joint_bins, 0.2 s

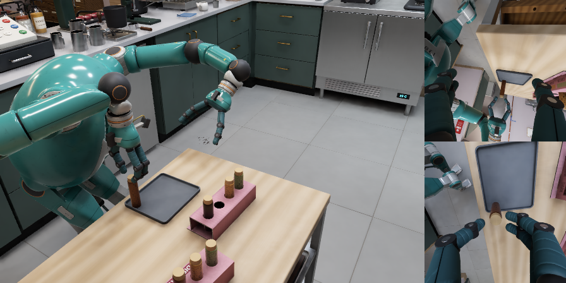R joints 133 119 -81 128 -65 100 -111, 345 -378 958, 0 0 -100, 87 -49 -1, 35, tips 0 -27 145, 12 26 146, -12 26 146. L joints 123 37 -78 67 -36 81 23, 482 -101 937, -51 -53 -67, 81 -57 -17, 126, tips 0 75 145, 12 -74 147, -12 -74 147. Torso joints 344. Base. Camera 671 -1083 1491, -13 85 -52, 99 13 -3

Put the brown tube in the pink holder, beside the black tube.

121 131 123 133 122 117 126 44 128 129 128 128 127 128 128 127 128 128 128 128 128 128 128 128 255 128 128 128 128 128 128 128 128 128 128 128 128 128
